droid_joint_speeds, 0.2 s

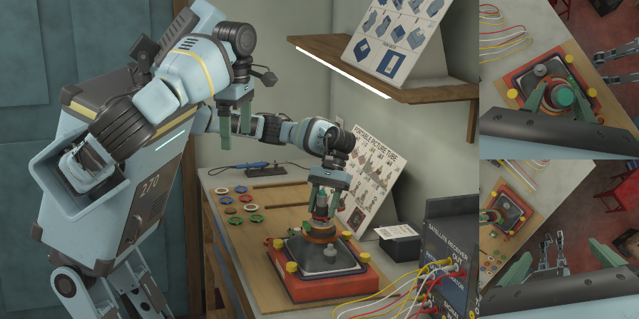R joints 148 37 -84 96 -56 112 -113, 403 -182 526, 0 0 -100, 0 -100 0, 110. L joints 87 43 -63 90 -81 85 -61, 516 179 202, -12 -49 -86, -97 23 0, 51. Torso joints 453. Base. Camera 844 -1352 926, -33 88 -34, 94 34 -2

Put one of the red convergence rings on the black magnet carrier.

[0.00, 0.00, 0.00, 0.00, 0.00, 0.00, 0.00, 0.00, 0.00, 0.00, 0.00, 0.00, 0.00, -0.01, 0.00, 0.40, 0.000, 0.000, 0.000, 0.00]
